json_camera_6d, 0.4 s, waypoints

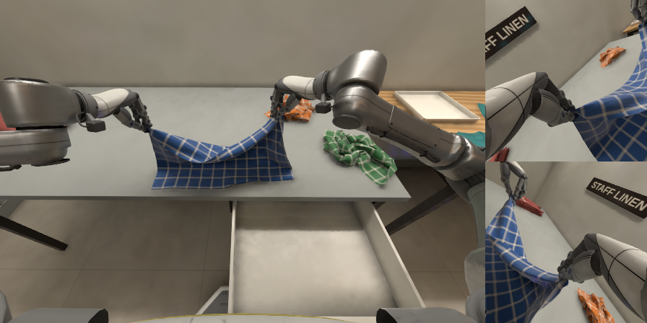R 103 -147 551, -23 44 87, -67 -72 19, 0, tips 18 46 135, 26 54 136, 7 54 137, -12 52 131. L -286 -111 532, 10 39 92, -31 89 -34, 0, tips 16 -38 136, 26 -53 135, 7 -54 137, -11 -51 132. Base. Head 0 49. Camera 1365, 0 -66 -75
{"right": {"position": [0.103, -0.147, 0.551], "rotation": [-0.708, 0.537, -0.459, -0.668, -0.720, 0.187], "gripper": 0.000, "thumb": [0.018, 0.046, 0.135], "index": [0.026, 0.054, 0.136], "middle": [0.007, 0.054, 0.137], "ring": [-0.012, 0.052, 0.131]}, "left": {"position": [-0.286, -0.111, 0.532], "rotation": [0.946, 0.244, -0.212, -0.306, 0.889, -0.342], "gripper": 0.000, "thumb": [0.016, -0.038, 0.136], "index": [0.026, -0.053, 0.135], "middle": [0.007, -0.054, 0.137], "ring": [-0.011, -0.051, 0.132]}, "base": [0.000, 0.000, 0.000], "head": [-0.001, 0.849]}

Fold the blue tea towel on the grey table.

{"right": {"position": [0.137, -0.177, 0.505], "rotation": [-0.801, 0.465, -0.378, -0.544, -0.829, 0.133], "gripper": 0.000, "thumb": [0.019, 0.061, 0.130], "index": [0.023, 0.045, 0.132], "middle": [0.006, 0.048, 0.133], "ring": [-0.012, 0.052, 0.131]}, "left": {"position": [-0.281, -0.151, 0.492], "rotation": [0.947, 0.244, -0.211, -0.290, 0.930, -0.226], "gripper": 0.000, "thumb": [0.018, -0.056, 0.130], "index": [0.023, -0.044, 0.132], "middle": [0.006, -0.048, 0.133], "ring": [-0.011, -0.051, 0.132]}, "base": [0.000, 0.000, 0.000], "head": [0.000, 0.849]}
